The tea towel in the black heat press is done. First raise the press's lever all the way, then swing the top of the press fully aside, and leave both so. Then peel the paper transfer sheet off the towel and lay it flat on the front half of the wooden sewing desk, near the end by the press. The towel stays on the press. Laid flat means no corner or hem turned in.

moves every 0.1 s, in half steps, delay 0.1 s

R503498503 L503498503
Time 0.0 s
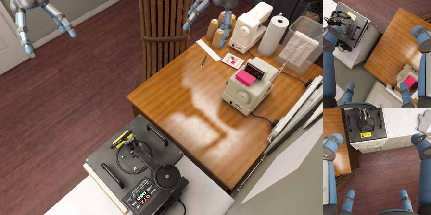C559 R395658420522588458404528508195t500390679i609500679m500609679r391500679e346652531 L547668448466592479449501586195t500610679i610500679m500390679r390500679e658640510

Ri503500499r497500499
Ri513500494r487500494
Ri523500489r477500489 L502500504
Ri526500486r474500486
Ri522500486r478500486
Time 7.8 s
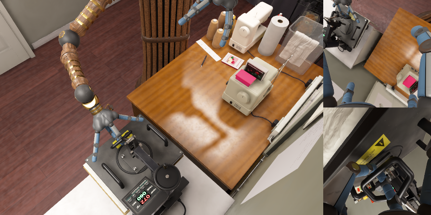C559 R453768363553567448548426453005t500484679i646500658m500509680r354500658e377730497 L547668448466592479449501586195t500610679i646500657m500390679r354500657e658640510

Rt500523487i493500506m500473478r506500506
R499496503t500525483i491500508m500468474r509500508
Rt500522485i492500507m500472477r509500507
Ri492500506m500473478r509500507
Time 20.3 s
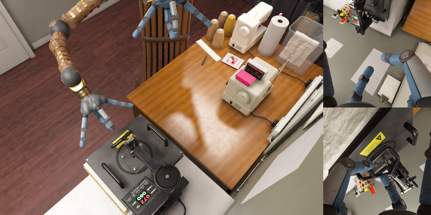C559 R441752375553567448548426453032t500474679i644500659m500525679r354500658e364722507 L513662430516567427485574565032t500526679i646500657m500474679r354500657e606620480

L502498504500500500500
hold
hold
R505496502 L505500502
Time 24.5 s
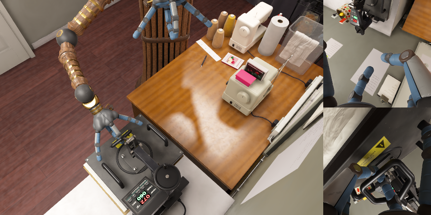C559 R453768364553567449548426453000t500492676i626500672m500504676r375500672e374728498 L514663430516567427485574565032t500526679i646500657m500474679r354500657e606620481

R471460528i494500503r509500504 L500496509
R468456530i494500503r507500503
R468452530
R468450530i495500502
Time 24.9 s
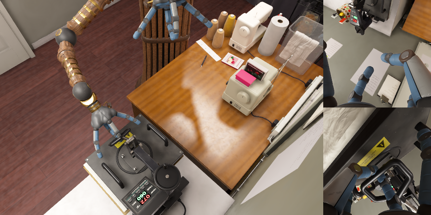C559 R451766367554567448548426454000t500491677i620500675m499507678r383500676e372728500 L514663429516567427486574565032t500526679i646500657m500474679r354500657e606620481

R468448530497502499500 L500496511
R474454525 L501498508
R487470515e491484500 L504502500
R498474505500498500500t500520486e494482496 L510504493
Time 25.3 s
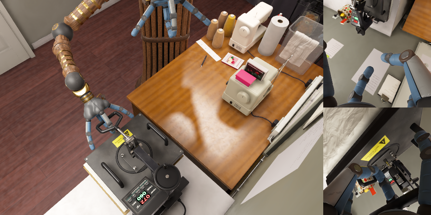C559 R443756373554566447547424454000t500492676i616500677m500504676r384500676e367725506 L512662432516566427486575565032t500526679i646500657m500474679r354500657e605620480

R502472504e495486498 L514502492
Re498494496
R501492506t500498502i530500481m501502503r470500481
R497494508t500500502m501501503 L497496508
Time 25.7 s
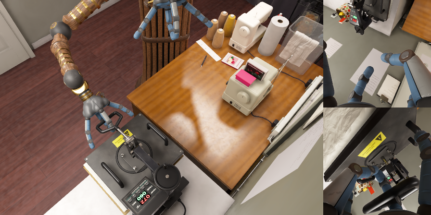C559 R444753372554566447548425454000t500491677i622500674m500505676r378500674e366723505 L514663430516567427485574565032t500526679i646500657m500474679r354500657e606620481

R494496507m500501503 L497496508
R498498505t500504500i508500493m500499500
Rt500503498m500495497r498500498
Rt500504498i497500503m500494497r504500503
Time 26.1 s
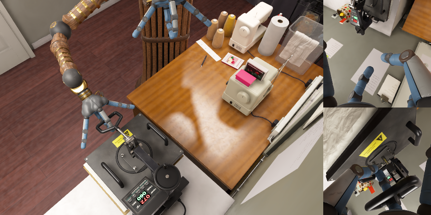C559 R443753373554566447547425454000t500490680i645500659m500507680r354500658e365723506 L513662431516567427486574565032t500526679i646500657m500474679r354500657e606620481

R502494504i496500503m500494497r506500505 L503498503
R497478508t500504498i496500503r507500506
R492460512i497500502r508500506
R491442515499500498500i494500504 L502498505
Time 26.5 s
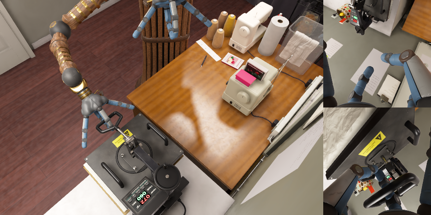C559 R442750374554566447547425454000t500490679i639500663m500506679r360500663e365723506 L513662430516567427486574565032t500526679i646500657m500474679r354500657e606620481

R491430515i494500504m500496497e486468498
R494424511499500498500t500503498i494500504r504500502e486462493
R498420505t500505497m500493498r502500501e491462489
R504418500497500499500t500515490m500479489e496460482
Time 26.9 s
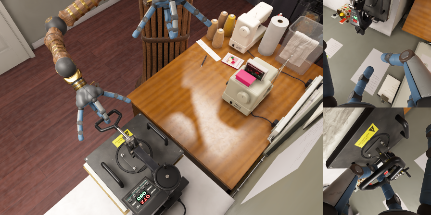C559 R440734376554565446546424454000t500489680i633500668m500505679r368500668e361714506 L513662431516567427486574565032t500526679i646500657m500474679r354500657e606620481

R510418498t500517489m500477486r500500501e500458476
R516420493t500510493i504500498m500489492r496500497e504458470
R520422486499500498500t500499498i510500493m500507499r490500493e507456466
R525426482t500493499i513500490m500516500r488500490e513458461
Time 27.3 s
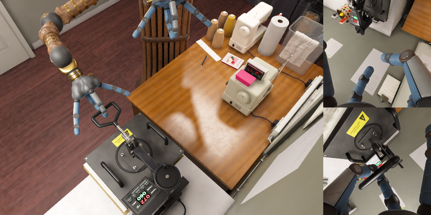C559 R443717374555564446545423455000t500488679i637500665m500504678r364500666e361705501 L513663431516567427486574565032t500526679i646500657m500474679r354500657e606620481

R527428477497500499500t500493500m500515501r490500492e517458459
R531434473e522462457
R535438471497500499500m500505501e526464455
R537446470t500504499m500501501e529466454
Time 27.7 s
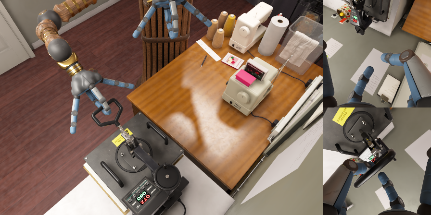C559 R449703368556563445545422456020t500479680i646500658m500518679r354500658e365696493 L513662431516567427486574565032t500526679i646500657m500474679r354500657e606620481

R537454470497500499500t500505498e530468455
R534464474t500506498e527474463
R529472476
R524478480t500505499m500499500
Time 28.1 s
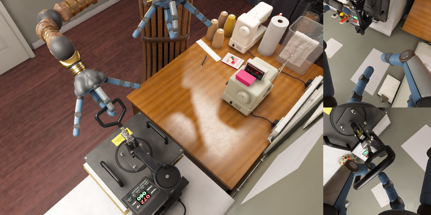C559 R455696362556562445544422457016t500482679i646500658m500518679r354500657e369691487 L513662430516567427486574565032t500526679i646500657m500474679r354500657e606620481

R522482486
R513488494
hold
R502490505t500507497
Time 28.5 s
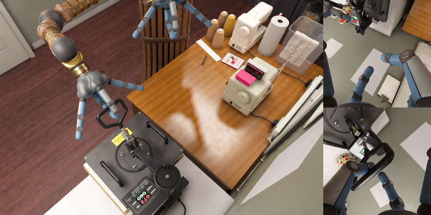C559 R458694358556562445544421457017t500481680i646500658m500517679r354500658e372689483 L513663430516567427486574565032t500526679i646500657m500474679r354500657e606620481

hold
R504496505t500508496
hold
Rt500508496
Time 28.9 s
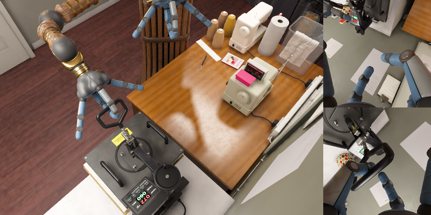C559 R458694358556561444544421457016t500482680i646500658m500517679r354500658e372689483 L513662430516567427486574565032t500526679i646500657m500474679r354500657e606620481

Rt500508496
Rt500505496m500502500
R502494505t500499496m500507499
Rt500496497m500508500
Rt500495498
Rt500495499
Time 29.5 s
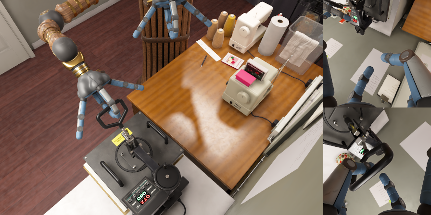C559 R459694359556561445544421457025t500479677i646500658m500523679r354500658e372689483 L513662431516567427486574565032t500526679i646500657m500474679r354500657e606620481

Rt500496500
R499498503
R489486514500500500500t500499502
R471470528t500500502
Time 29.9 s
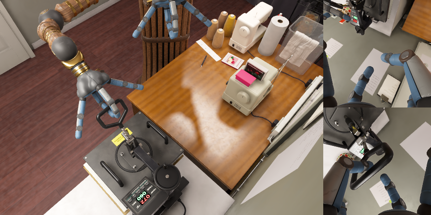C559 R458693359556562445544421457031t500474677i646500658m500525679r354500658e372688483 L513663431516567427486574565032t500526679i646500657m500474679r354500657e606620481

R445460543502500499500t500500502
R425458552505504496500e464492541 L500498504
R409468552515514489500t500508498e462492546 L483498497
R404490546524524480500t500503499e464500547 L464500483
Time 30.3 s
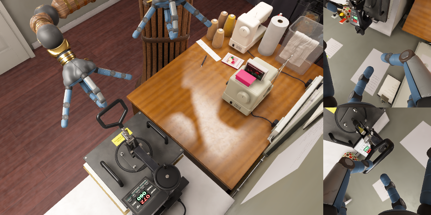C559 R441685369556562445538422451032t500474679i646500658m500525679r354500658e363687494 L512663430516567427486574565032t500526679i646500657m500474679r354500657e604620480

R405514532532532474500t500501500e471506542 L441504467
R410530523536534473500t500499500e477512537 L426506459
R417544516534536474500e483518530 L420508455
R425554514534536474500e486524528 L420508455
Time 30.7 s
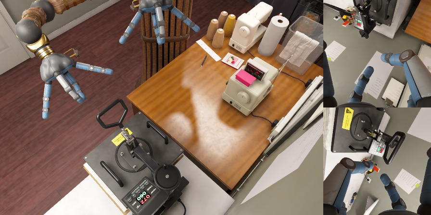C559 R421692374554564446508432427031t500475679i646500658m500525679r354500658e356690503 L496664421517567428485574566032t500526679i646500657m500474679r354500657e589621475

R436562514534536474500e491530524 L423508456
R443570510532538474500e494532520 L425508455
R452578506532538474500e497532517 L426512452
R460584505532538474500e500534511 L427514450
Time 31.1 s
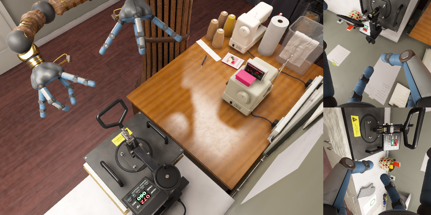C559 R409705375553567447477452416031t500474679i646500658m500525679r354500658e354695508 L481666411517567428486574566032t500526679i646500657m500474679r354500657e576624472

R470588502532538474500e503534507 L428518447
R481592502530538475500e506538504 L429520445
R492590501529536478500e510540502 L434524442
R499584503528534479500e511536500 L440528440
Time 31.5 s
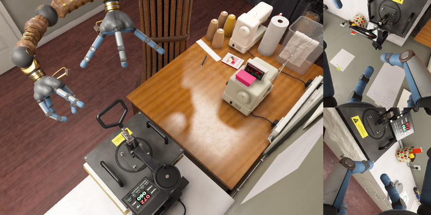C559 R402728375551569449443484420031t500474679i646500658m500525679r354500658e354705512 L463672397517567428485574566032t500526679i646500657m500474679r354500657e554632470

R505566502523528483500e510526498 L449532435
R505546502515520489500e508518494 L456538432
R505520502506510495500 L467546432
L478550433
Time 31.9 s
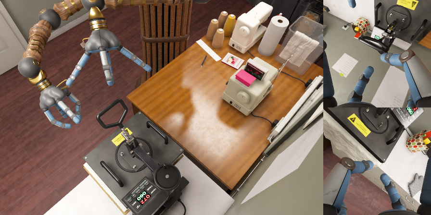C559 R402739375550571450430500429031t500474679i646500658m500525679r354500658e355709513 L453680381517567428485574566032t500526679i646500657m500474679r354500657e539641470

L490544443
L500534456
L505528467
R503496503500500500500 L508522474
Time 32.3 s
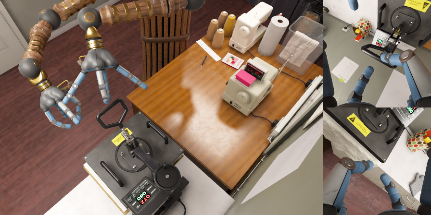C559 R403739375550571450430499429031t500474679i646500658m500525679r354500658e355709513 L451689370517567428486574566032t500526679i646500657m500474679r354500657e533648469

L508522479
R502498504 L507518481t500497500m500503500
L505510491t500495500m500505500
L503502501m500505500
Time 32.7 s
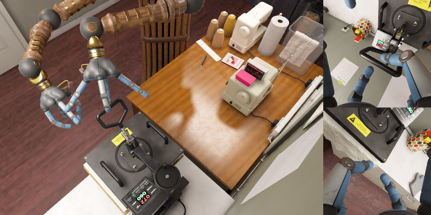C559 R402739375550571450430500429031t500474679i646500658m500525679r354500658e355709513 L452693366516567427486574565027t500523679i646500657m500476679r354500657e532651469

Lt500495500m500506500
Lt500495500m500506500
Lt500495500m500506500
Lt500499500m500506500
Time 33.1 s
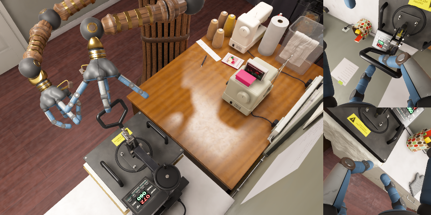C559 R402739375550571450430500429031t500474679i646500658m500525679r354500658e355709513 L452693366516567427486574565016t500518679i646500657m500483679r354500657e532651469

Lt500501499m500506499
Lt500494497m500508496r501500501
Lt500484492i496500503m500519487r504500504
Lt500483491i492500507m500520486r508500507
Lt500486493m501517489r508500507
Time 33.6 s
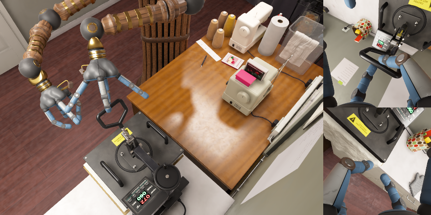C559 R403739375550571450430500429031t500474679i646500658m500525679r354500658e355709513 L452693366516567427485574565011t500517679i644500659m498486678r356500659e532651469

Lt500485491i492500506m503520487r508500507
Lt500482490i492500506m503523485r509500507
Lt500480488i492500506m504526482r508500506
Lt500478486i492500505m504529479
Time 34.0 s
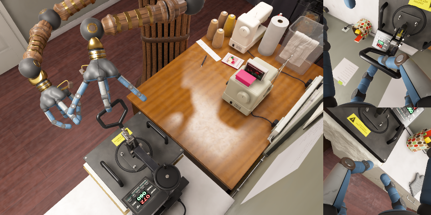C559 R402739375550571450430500429031t500474679i646500658m500525679r354500658e355709513 L452693365516567427485574565010t500516679i634500667m498487678r366500668e532651469

Lt500476484i493500505m504532476
L502494505i496500502r502500501
L501492508i496500502
Li500500499
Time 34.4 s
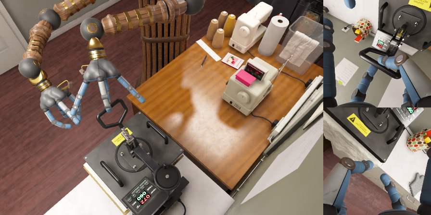C559 R402739375550571450430500429031t500474679i646500658m500525679r354500658e355709513 L452693365516567427485574565009t500516678i629500671m498487678r370500671e532651469

Lr503500502
Lt499476484r504500502
hold
Rt500496500m500505500 L508492514500502500500
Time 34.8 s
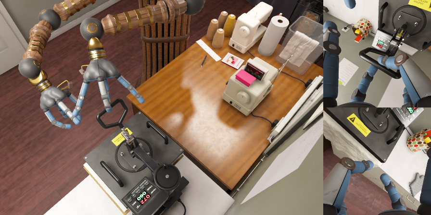C559 R403739375550571450430500429031t500474679i646500658m500525679r354500658e355709513 L452693365516567427485574565009t500516678i622500675m498487678r373500672e532651469

Rt500493500m500507500 L522492525500504500500t499476484m505531477r504500502
L542490540500508500500
L564488554500510500500t499476484r505500502
L582488559502512499500
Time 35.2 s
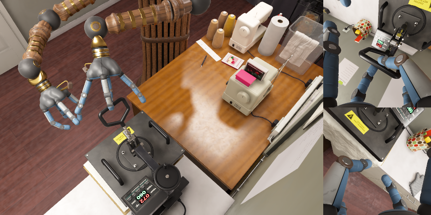C559 R402740375550571450430500429044t500468679i646500658m500531679r354500658e355709513 L457693370513566426488575565009t500516678i622500675m498487678r378500675e548646465

L593488559502512499500t499476483r503500501e612482486
L597488555502512499500t499476484r504500502e616486494
L600488547502512499500e615486501
L603488539502510499500t499475483m503529479
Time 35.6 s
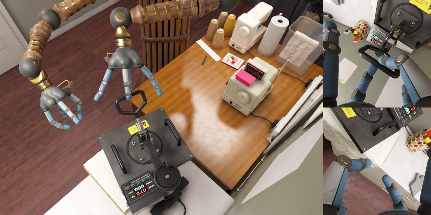C559 R403739375550571450430500429045t500467679i646500658m500532679r354500658e355709513 L475693382506566426494575566009t500517679i622500675m500488677r383500677e576642464

L607488533502510499500
L610490525499512498500t499474483m501527480
L613490517499512498500
L614490510502510499500e608504530
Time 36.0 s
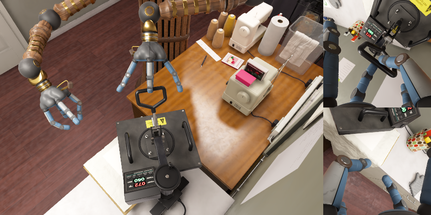C559 R402739375550571450430500429045t500467679i646500658m500532679r354500658e355709513 L494693387500566425500575566008t500517679i622500675m502490677r385500677e595639468

L613490502502510499500t499474482m498526481
L611490493500512500500
L612490484499512498500t499473482m496525482
R506498504 L611490478499512498500
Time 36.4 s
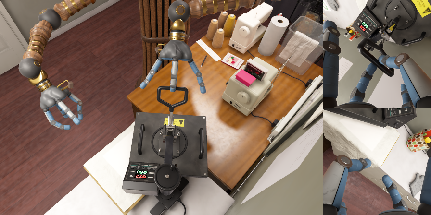C559 R403739375550571450430500429045t500467679i646500658m500532679r354500658e355709513 L519693387492567426507574567008t500518679i622500675m504490676r385500677e625640479

R520504504 L609490470500512500500m495524484
R537512505 L605490461498510501500
R555520506502502499500 L602490454498510501500e560530534
R566524505 L599490448497512499500t500472481m493522484e547532527
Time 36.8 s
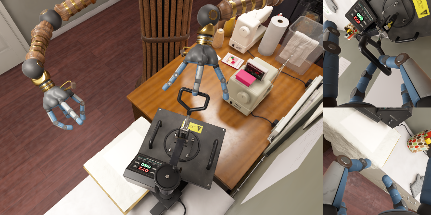C559 R408741375550571450430500429045t500467679i646500658m500532679r354500658e356711512 L540693381486567427513574566007t500518679i622500675m505491676r385500677e641645489

R569528506 L595490439497512499500e536528521
R571532505 L587490436498510501500e522528510
R572534503501502497500 L577490438498510501500m491521486e514530502
R570536499 L563490445498508501500
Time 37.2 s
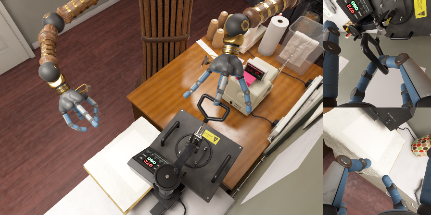C559 R423748376550571450429501430045t500467679i646500658m500532679r354500658e359716510 L559693368479567429519574565006t500518679i622500675m506492675r385500677e648651493

R567538498e523520474 L546490457498506501500t501472481m490520487
R563542498500500500500e523518474 L533490467498504501500
R559542495e527520472 L527488472498504501500t501472481m489520487
R549540493502502499500 L525488473t501471480
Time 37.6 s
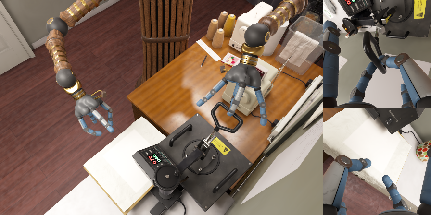C559 R436757375550571450428502430045t500467679i646500658m500532679r354500658e362719507 L567693359475567430522574564006t500518679i622500675m505492675r385500677e648654492

R536532492 L525490473498502501500t501471480m488519487
R524522496 L521490479498502501500t501471480m487519487
L514488492t502471480
L511486500t500475483m496526479
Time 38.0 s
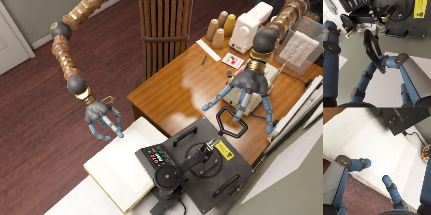C559 R444765373550571451428503431045t500467679i646500658m500532679r354500658e367723504 L571693353473567431524574563004t500517679i622500675m504493675r385500677e647657490

hold
hold
hold
L516484501499500498500
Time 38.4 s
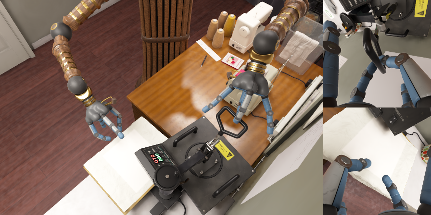C559 R444765373550571451428503431045t500467679i646500658m500532679r354500658e367723504 L571693352473567431524574563003t500518679i622500675m506495673r385500677e647657490

L521482497m494523482
L524482496
L527480497
hold
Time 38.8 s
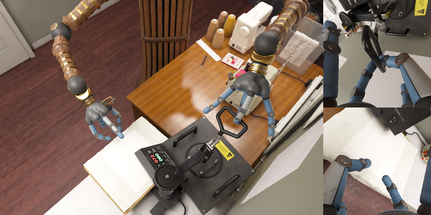C559 R443765373550571451428503431045t500467679i646500658m500532679r354500658e367723504 L572693351473567431524574563001t500519679i622500675m510498671r385500677e646657489

L522482501
hold
hold
L504498505500500500500
